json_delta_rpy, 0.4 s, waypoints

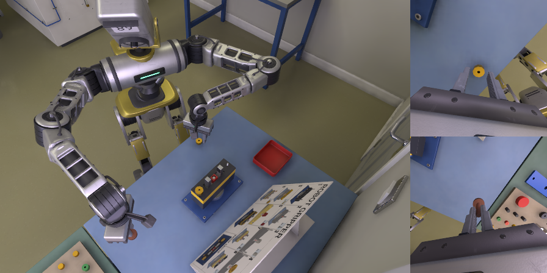R 588 -244 193, 0 0 -100, 90 -44 0, 11. L 289 111 38, 0 0 -100, -74 -67 0, 40. Base. Camera 887 -154 965, -52 26 -81, 44 90 0

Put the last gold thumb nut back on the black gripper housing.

{"right": {"position": {"x": -0.1, "y": 0.0, "z": 0.5}, "rotation": {"roll": 0.4, "pitch": 0.1, "yaw": 0.0}, "grip": 0.06}, "left": {"position": {"x": -0.2, "y": 0.6, "z": -15.9}, "rotation": {"roll": 0.0, "pitch": 0.0, "yaw": -0.1}}, "base": {"forward": -0.7, "left": 0.0, "turn_left": 0.0}}
